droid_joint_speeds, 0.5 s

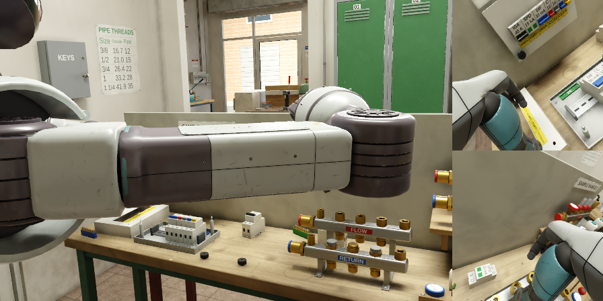R joints 107 45 -86 89 52 -81 88, 877 -273 1101, 9 11 -99, 78 -63 0, 42, tips 22 14 154, 22 99 155, 8 55 92. L joints 124 76 -116 116 57 -53 56, 670 412 1017, 1 0 -100, -100 -6 -1, 47, tips 21 -11 154, 21 -104 155, 8 -54 93. Torso joints 504. Base. Camera -168 -745 1421, 75 64 -19, 64 -77 -5

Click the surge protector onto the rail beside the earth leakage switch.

[-0.12, -0.30, -0.04, -0.29, -0.17, -0.22, 0.72, 0.60, 0.000, 0.002, 0.000, -0.001, 0.000, 0.000, 0.000, -0.002, 0.001, 0.08, 0.18, -0.05, -0.08, 0.19, 0.10, -0.42, 0.60, 0.000, 0.000, 0.000, 0.000, 0.000, 0.000, 0.000, 0.000, 0.000, 0.000, 0.000, 0.000, 0.000]
